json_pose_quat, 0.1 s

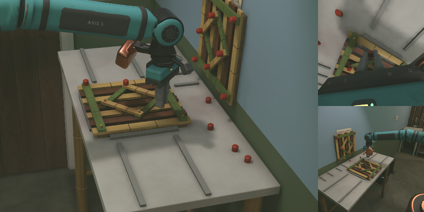R 838 -230 91, 1 -1 -100, -91 -42 0, 17. Camera 56 -1249 853, 52 68 -52, 81 -58 4
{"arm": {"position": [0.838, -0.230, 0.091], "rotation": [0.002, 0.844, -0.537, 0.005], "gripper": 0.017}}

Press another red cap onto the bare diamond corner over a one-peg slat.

{"arm": {"position": [0.808, -0.185, 0.085], "rotation": [0.001, 0.844, -0.536, 0.002], "gripper": 0.000}}
